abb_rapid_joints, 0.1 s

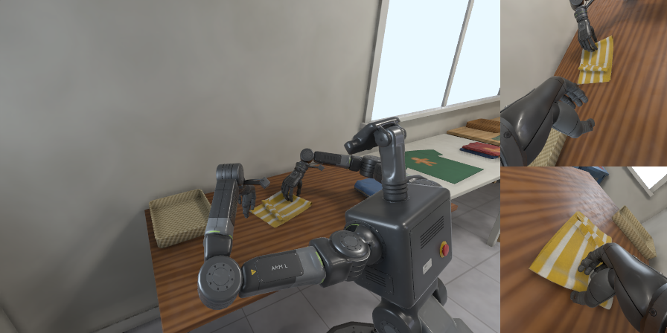R joints 97 33 -78 73 116 -73 -60, 588 -96 17, 0 7 -100, -9 99 7, 40, tips 15 11 125, 21 64 126, 4 67 126, -13 63 122, -28 64 109. L joints 114 74 -70 113 111 -78 -9, 453 267 173, 0 0 -100, -60 80 0, 34, tips 15 -22 124, 21 -71 125, 4 -71 125, -13 -72 122, -27 -74 109. Torso joints 129. Base. Camera -192 699 701, 75 -52 -41, -59 -81 -5
T_ROB_R: MoveAbsJ [97.0,33.0,-77.8,73.0,116.1,-73.4,-59.9], vmax, fine, tool0;
T_ROB_R: g_MoveTo 39.6;
T_ROB_R: Set_thumb [14.7,10.9,124.6];
T_ROB_R: Set_index [21.3,64.2,125.8];
T_ROB_R: Set_middle [3.6,66.7,125.6];
T_ROB_R: Set_ring [-12.7,62.6,121.9];
T_ROB_R: Set_little [-28.0,64.1,108.9];
T_ROB_L: MoveAbsJ [114.1,73.6,-70.4,113.3,110.7,-78.3,-8.9], vmax, fine, tool0;
T_ROB_L: g_MoveTo 34.3;
T_ROB_L: Set_thumb [15.2,-21.9,124.2];
T_ROB_L: Set_index [20.8,-71.4,125.3];
T_ROB_L: Set_middle [4.4,-71.1,124.9];
T_ROB_L: Set_ring [-12.7,-72.1,121.6];
T_ROB_L: Set_little [-27.4,-73.9,109.4];
Set_torso [128.9];
Set_base [0.0,0.0,0.0];

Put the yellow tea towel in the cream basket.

T_ROB_R: MoveAbsJ [96.0,33.0,-77.4,73.0,116.5,-72.6,-60.4], vmax, fine, tool0;
T_ROB_R: g_MoveTo 21.0;
T_ROB_R: Set_thumb [15.5,14.9,124.6];
T_ROB_R: Set_index [21.3,57.7,125.8];
T_ROB_R: Set_middle [3.7,60.6,125.6];
T_ROB_R: Set_ring [-12.7,56.6,121.8];
T_ROB_R: Set_little [-27.0,59.1,108.9];
T_ROB_L: MoveAbsJ [114.1,73.6,-70.4,113.2,110.7,-78.4,-8.9], vmax, fine, tool0;
T_ROB_L: g_MoveTo 34.2;
T_ROB_L: Set_thumb [15.0,-21.5,124.0];
T_ROB_L: Set_index [20.8,-71.3,125.3];
T_ROB_L: Set_middle [4.4,-71.0,124.9];
T_ROB_L: Set_ring [-12.6,-72.1,122.0];
T_ROB_L: Set_little [-27.7,-73.5,109.0];
Set_base [0.0,-0.2,0.0];
